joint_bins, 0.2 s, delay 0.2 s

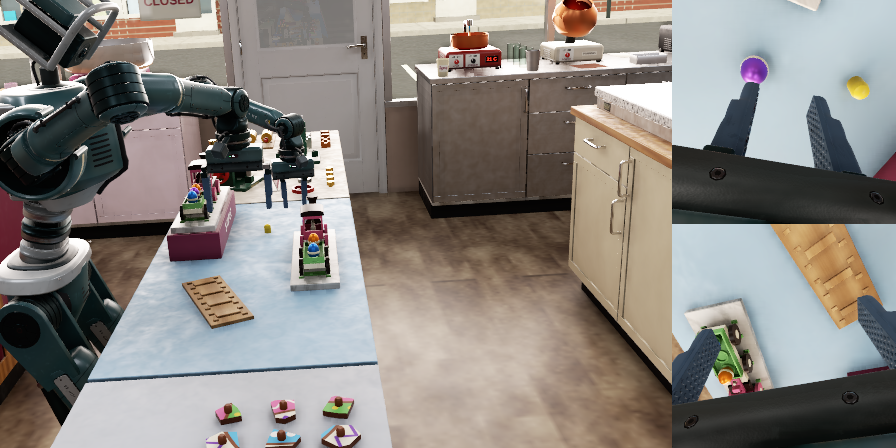R joints 123 37 -118 110 -67 76 153, 420 -150 1062, 0 0 -100, -100 0 0, 110. L joints 91 50 -106 84 -88 75 -50, 516 313 917, -1 0 -100, -99 -11 1, 39. Torso joints 430. Base. Camera 591 -1632 1508, 2 95 -32, 100 -3 -5

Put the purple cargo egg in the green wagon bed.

128 128 128 128 128 128 128 254 127 127 128 126 128 127 127 91 128 128 128 128
